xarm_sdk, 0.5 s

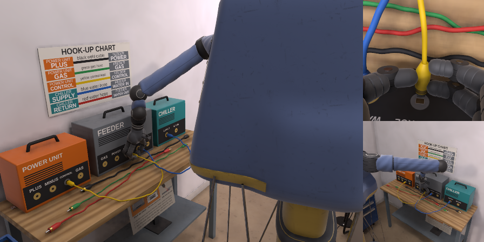R 702 -435 50, 21 -8 -97, 21 98 -4, 11, tips 0 -18 158, 15 15 160, -15 15 160. Base. Camera -77 784 719, 36 -88 -31, -93 -38 -1
arm.set_servo_cartesian([702.1, -434.7, 50.0, -177.8, 12.7, 168.6])
arm.set_gripper_position(61)
arm.move_thumb(0.0, -18.3, 157.6)
arm.move_index(15.2, 14.9, 159.9)
arm.move_middle(-15.2, 15.5, 159.8)
base.move(0.0, 0.0, 0.0)

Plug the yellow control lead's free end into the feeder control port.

arm.set_servo_cartesian([707.8, -435.9, 51.1, -186.1, 12.8, 166.1])
arm.set_gripper_position(0)
arm.move_thumb(0.0, -5.3, 150.3)
arm.move_index(15.2, 3.7, 154.0)
arm.move_middle(-15.2, 3.7, 153.2)
